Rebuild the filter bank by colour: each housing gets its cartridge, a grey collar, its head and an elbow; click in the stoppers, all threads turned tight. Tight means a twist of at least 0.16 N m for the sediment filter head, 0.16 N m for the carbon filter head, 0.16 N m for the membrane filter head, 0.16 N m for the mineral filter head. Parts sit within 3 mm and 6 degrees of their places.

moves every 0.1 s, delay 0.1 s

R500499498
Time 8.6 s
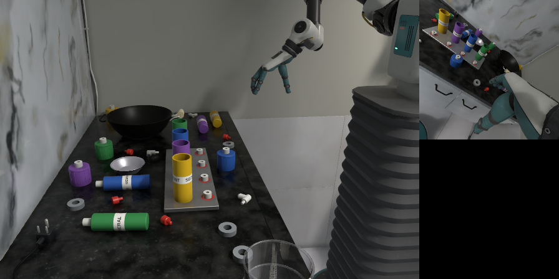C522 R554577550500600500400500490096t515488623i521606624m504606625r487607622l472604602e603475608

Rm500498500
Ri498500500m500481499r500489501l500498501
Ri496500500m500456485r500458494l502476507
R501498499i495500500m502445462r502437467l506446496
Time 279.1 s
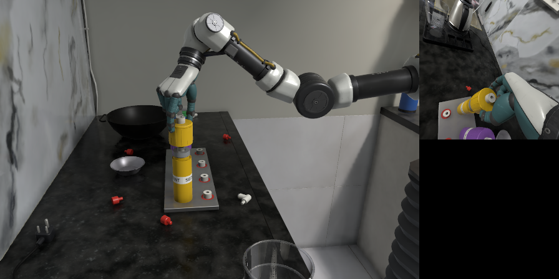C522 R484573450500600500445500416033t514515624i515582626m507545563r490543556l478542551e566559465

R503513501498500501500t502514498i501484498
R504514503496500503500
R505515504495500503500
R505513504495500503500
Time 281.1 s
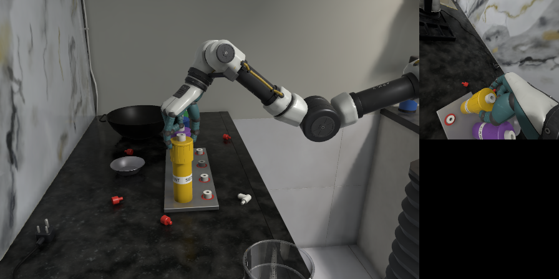C522 R484585450501600500416501445033t514514624i515581625m507545563r490543556l478542551e572575463

R501500500
hold
hold
R503499500500500500500t501512498i501490499
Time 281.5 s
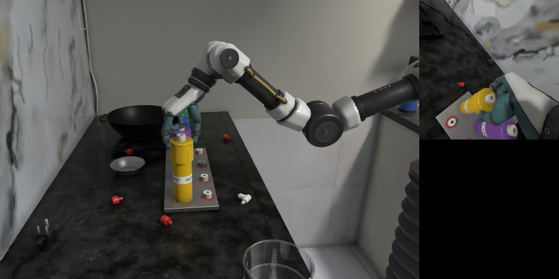C522 R484585450501600501411501454034t515514624i515581625m507545563r490543556l478542551e572577462

R505497500499500501500t500504500i500496500
R506497501t500499500i500501500
R506497504t500496500i500502500
R505497510t500493500i500503500
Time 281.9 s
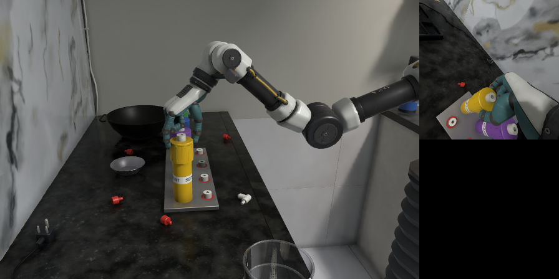C522 R485585450500600500411500454035t514514624i515585625m507545563r490543556l478542551e573578463

R505497517t500492500i500502500m500499505r500498503l500498504
R509498523m500499506r500497504l500499503
R514498526m500500506r500498506l501498505
R523498521t501499500i501493501m500500506l501499503
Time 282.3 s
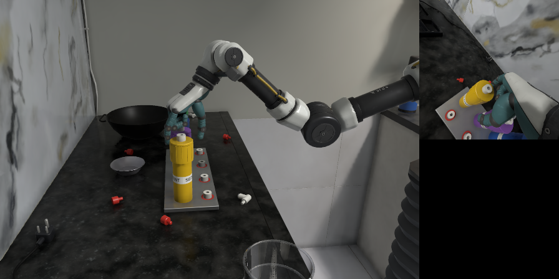C522 R487585457500600500411500454048t514506624i514596624m507544568r490540559l478541554e574579467

R531498512i502490501m500499505
R533498496i503490501r500500502l500500502
R530498483i504492501r500500502
R520499472m500500501r500500502l500500502
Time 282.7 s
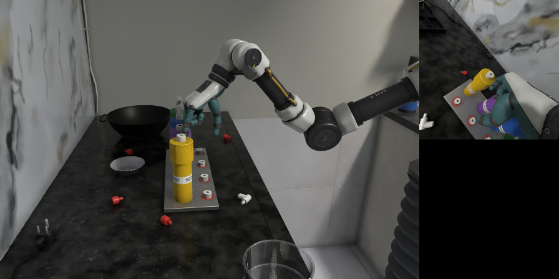C522 R497584461499600500411499455043t515506624i514584625m507543573r490540563l478539557e579586477

R509500468i502501501r500500502
R495499470i500503500l501500501
R485499475i499505500l501500501
R476498485
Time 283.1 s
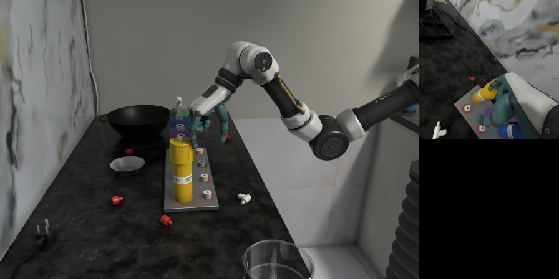C522 R499585450500600500411500454041t515506624i517582626m507543574r490540566l479539559e580589468

R472498496i498507499
R473498510i498506499
R478498521i498504499
R489498529i498501500
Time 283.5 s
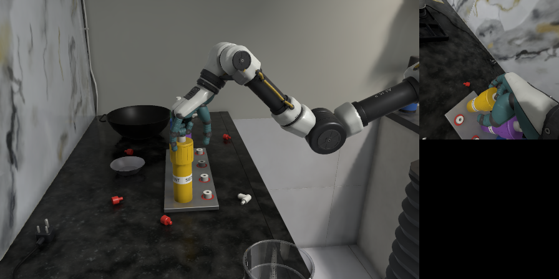C522 R489585448501600500412500453046t515506624i516591625m507543574r490540566l479539559e575582462

R502498532i498497500
R515498528i498495500
R525497521i499492501
R531497508i501491501
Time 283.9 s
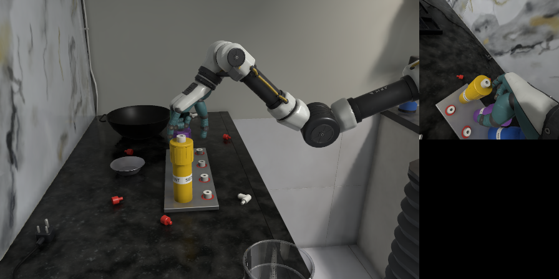C522 R489585460500600500411500454048t515506624i512594624m507543574r490540566l479539559e575580471

R533498495i503491501
R529499481i503494501
R520499472i503498501
R506500467
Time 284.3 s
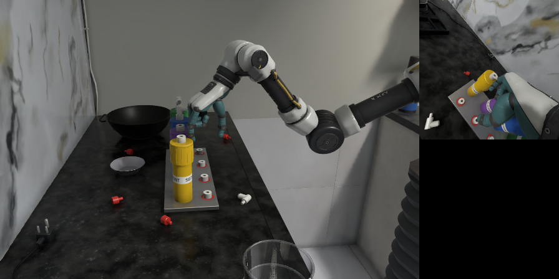C522 R500585459499600500411499455042t515506624i514583625m507543574r490540566l479539559e580588476

R494500469i502503500
R483500477i501505500
R475498487i500507499
R472498500i499507499
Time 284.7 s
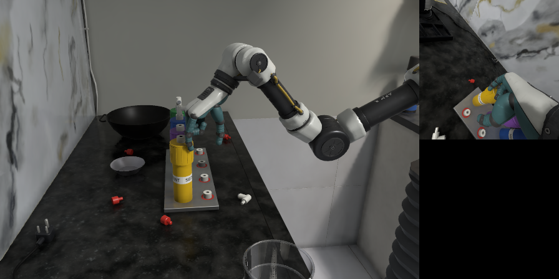C522 R497585447500600500411500454042t515506624i517582626m507543574r490540566l479539559e579588465

R473498511i498507499
R481498523i498504500
R491498530i498500500
R505498532i498497500
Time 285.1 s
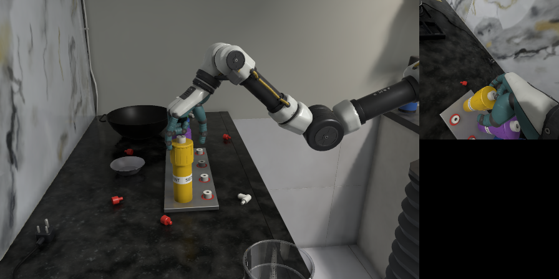C522 R487586452501600500411500454047t515506624i516593625m507543574r490540566l479539559e574580464

R517498528
R527498517i499492501
R533498506i501490501
R533498491i502490501
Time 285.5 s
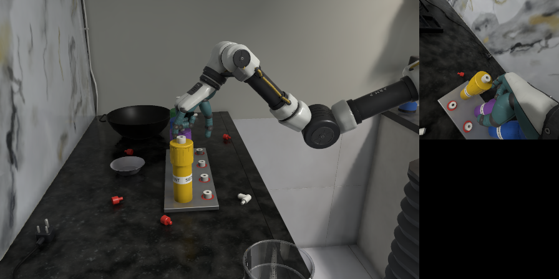C522 R492586462500600500411500455047t515506624i512592624m507543574r490540566l479539559e576583474

R528499479i503493501
R517499470i503498501
R505499468i503501501
R491499471i502504500
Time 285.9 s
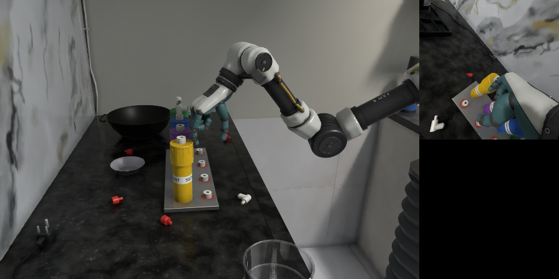C522 R501586454499600500411499454041t515506624i515582626m507543574r490540566l479539559e581589474

R481499478i501505500
R474498489i499506500
R472498501i498507499
R475499514i498507499
